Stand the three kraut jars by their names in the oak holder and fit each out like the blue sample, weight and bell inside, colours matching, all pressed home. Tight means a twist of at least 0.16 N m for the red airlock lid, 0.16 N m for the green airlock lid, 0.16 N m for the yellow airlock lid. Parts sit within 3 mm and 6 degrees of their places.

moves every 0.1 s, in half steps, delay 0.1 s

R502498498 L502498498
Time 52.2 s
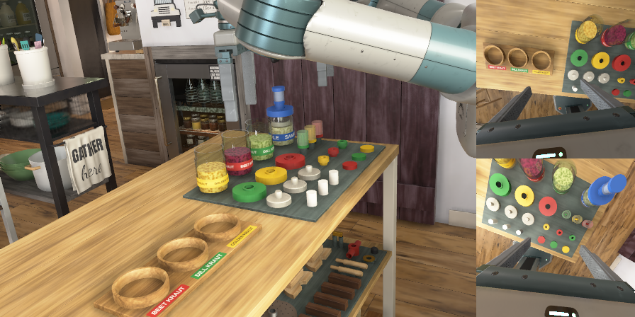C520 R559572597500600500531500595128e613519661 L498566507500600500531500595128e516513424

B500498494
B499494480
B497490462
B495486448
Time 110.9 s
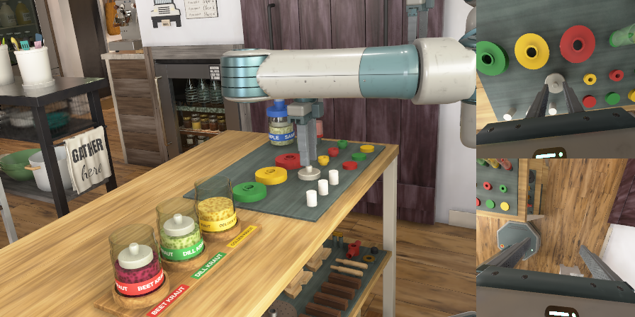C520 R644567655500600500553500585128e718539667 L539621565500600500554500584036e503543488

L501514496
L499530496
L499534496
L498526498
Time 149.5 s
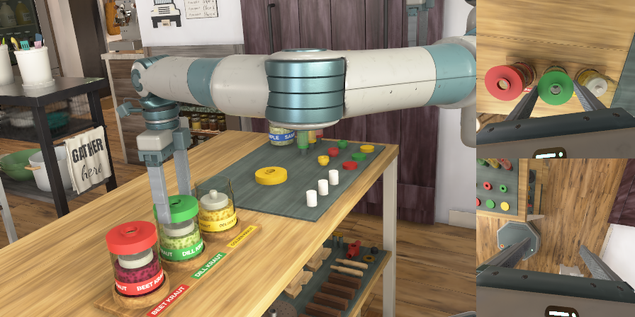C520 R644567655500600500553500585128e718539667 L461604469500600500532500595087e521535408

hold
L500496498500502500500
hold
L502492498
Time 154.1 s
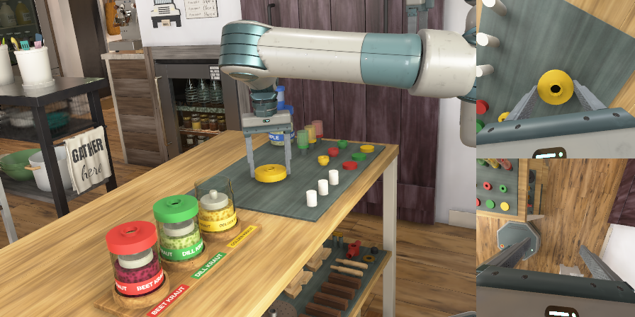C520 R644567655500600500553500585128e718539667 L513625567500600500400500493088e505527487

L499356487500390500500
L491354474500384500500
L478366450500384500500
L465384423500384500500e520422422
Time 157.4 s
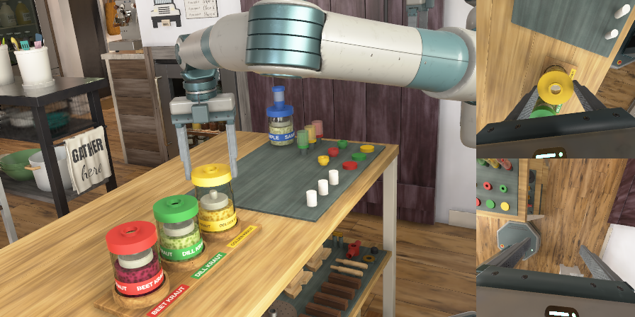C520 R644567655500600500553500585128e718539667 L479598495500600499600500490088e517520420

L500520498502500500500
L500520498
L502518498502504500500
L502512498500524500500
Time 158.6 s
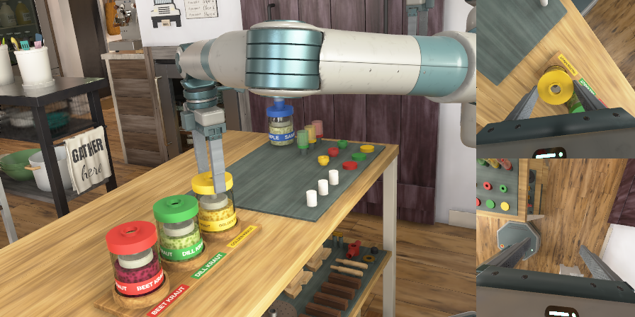C520 R644567655500600500553500585128e718539667 L478602495500600500519500402088e516527419

L502506500500648500500e498506502
L502506498500650500500
L502506498500650500500
L502506498500648500500
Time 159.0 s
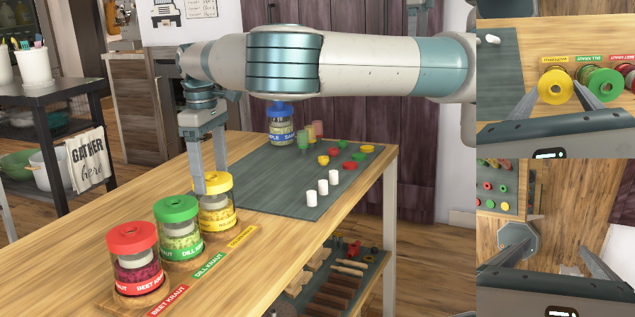C520 R644567655500600500553500585128e718539667 L478602496500600500438500422088e515528419

L502506498500648500500e498508502
L502506498500648500500
L502506498500650500500
L502506498500648500500e497506504
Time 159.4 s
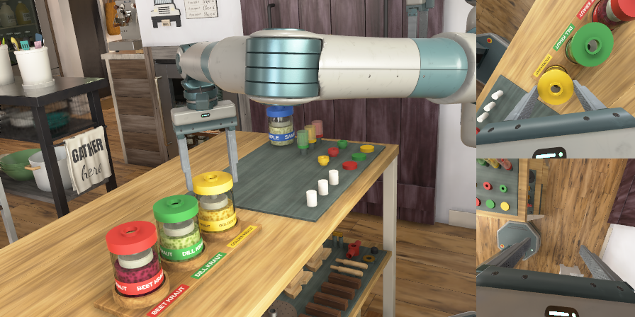C520 R644567655500600500553500585128e718539667 L478602496500600500400500496088e515530419

L502506498500648500500
L502506498500648500500
L502506498500650500500e498508502
L502506498500650500500
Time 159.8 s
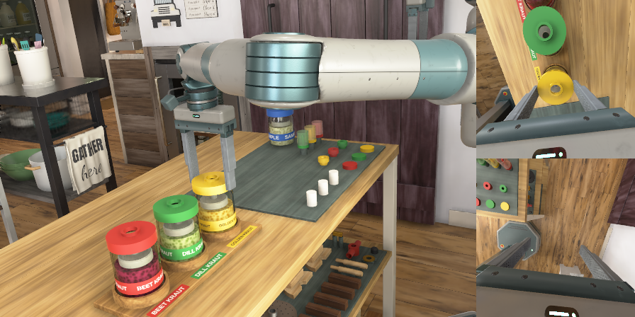C520 R644567655500600500553500585128e718539667 L479603496500600500432500573088e515531419

L502506498500648500500
L502506498500648500500e497508504
L502506498500648500500
L502506498500648500500
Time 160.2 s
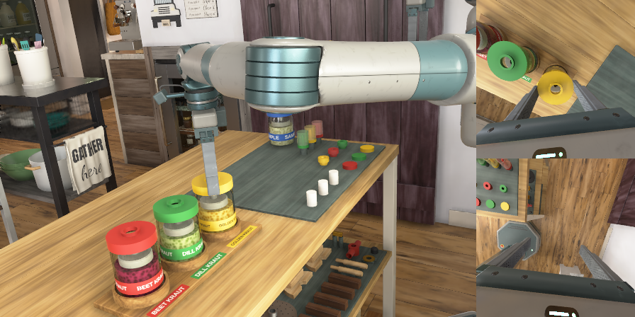C520 R644567655500600500553500585128e718539667 L479603495500600500512500599088e515532419

L502504498500644500500e497506504
L502502498500616500500
L502500498500582500510
L502500498500544500500
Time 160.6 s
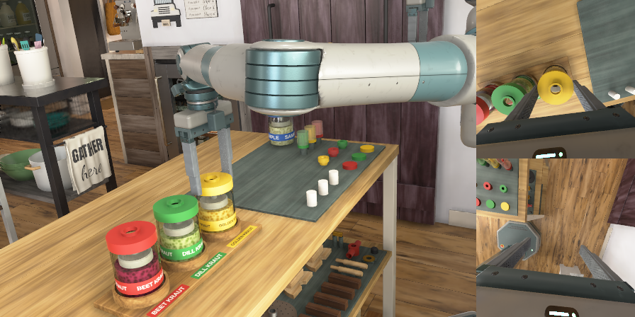C520 R644567655500600500553500585128e718539667 L479603495500600500573500568097e515533418

L500498498500516500500
L500496498500484500500
L500498500500454500500
L502498500500418500500e499492504
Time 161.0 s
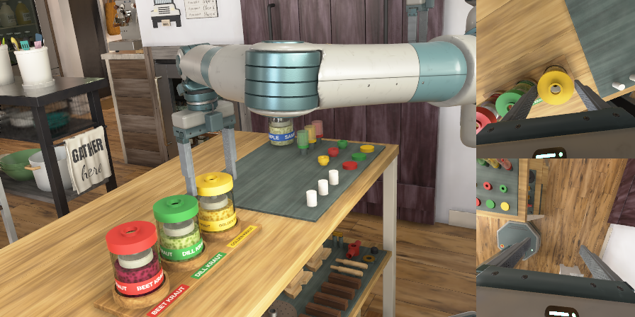C520 R644567655500600500553500585128e718539667 L479603495500600500572500570098e515533419

L502498500500392500500
L502498500500374500500
L502498498500366500500e499494504
L500498498500364500500
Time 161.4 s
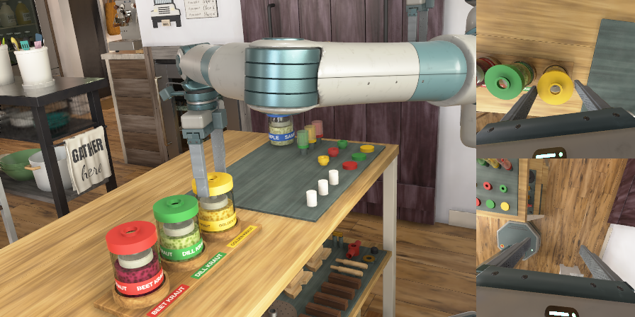C520 R644567655500600500553500585128e718539667 L479603496500600500512500599098e515532419

L500498498500364500500
L500498498500364500500e499492504
L502500498500364500500
L502498498500364502500
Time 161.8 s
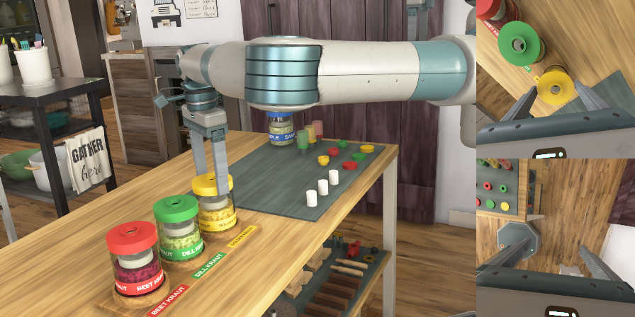C520 R644567655500600500553500585128e718539667 L478603495500600500437500578098e515531419

L502498498500364502500e500494502
L500498498500364500500
L500498500502368500500
L502500500502394500500e499494504
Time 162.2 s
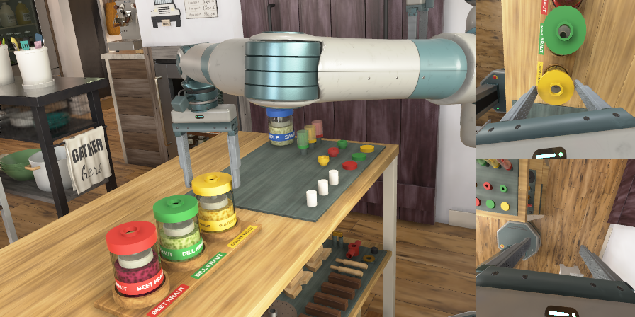C520 R644567655500600500553500585128e718539667 L478603495500600500400500510098e515530419

L502498498500428500479
L502498498500462500500
L502498498500482500500
hold
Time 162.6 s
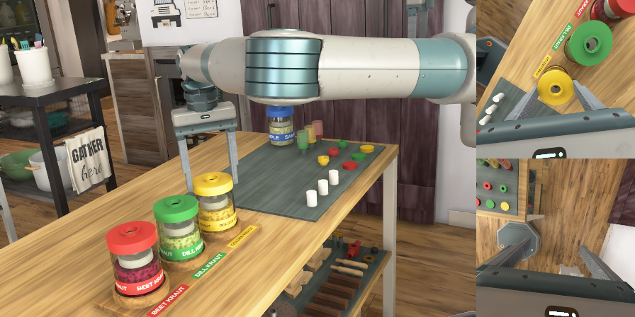C520 R644567655500600500553500585128e718539667 L479603495500600500403500477087e515529419

hold
hold
L500504498500524500500
L500508498500552500500
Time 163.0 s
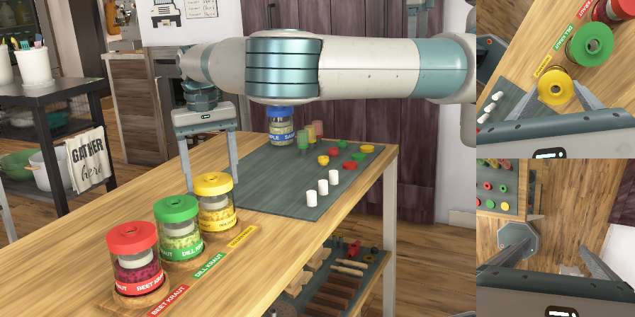C520 R644567655500600500553500585128e718539667 L479603495500600500402500479087e515529419

L500510498500590500500
L500510498500618500500e497506504
L500510498500636500500e497506504
L500510498500644500500e497506504
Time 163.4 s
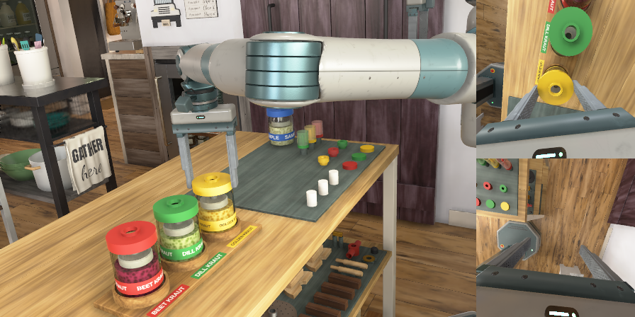C520 R644567655500600500553500585128e718539667 L479603495500600500407500538087e515530419

L500510498500646500500e498510502
L500510498500646500500e498510502
L500510498500646500500e498510502
L500510498500646500500e498510502
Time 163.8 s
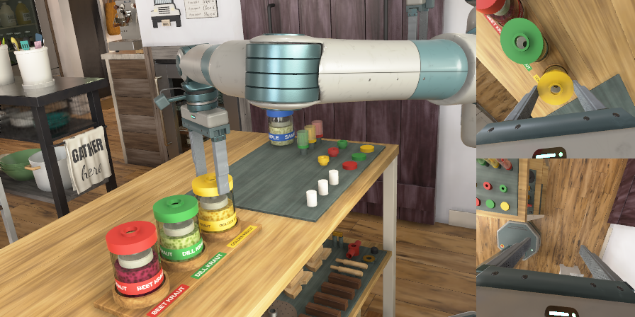C520 R644567655500600500553500585128e718539667 L479603495500600500467500594087e515531419

L500510498500646500500e498510502
L500510498500642500500e498510502
L500510498500614500500e498510502
L500510498500580500500e500504498
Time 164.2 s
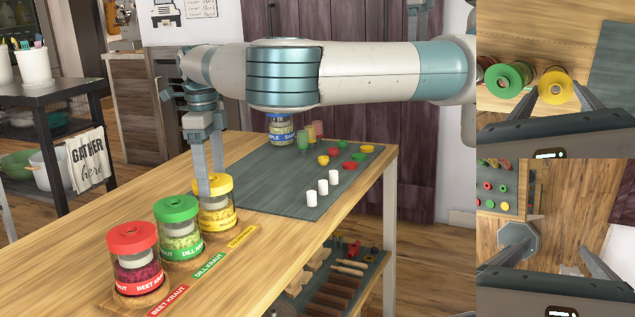C520 R644567655500600500553500585128e718539667 L479603495500600500545500589087e515532419

L500510498500544500500
L500508498500522500500
hold
hold
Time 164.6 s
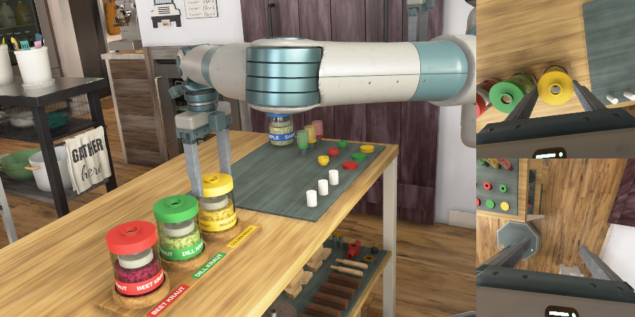C520 R644567655500600500553500585128e718539667 L479603495500600500560500580087e515532419

hold
L500504498
L500498498500502500513
hold
hold
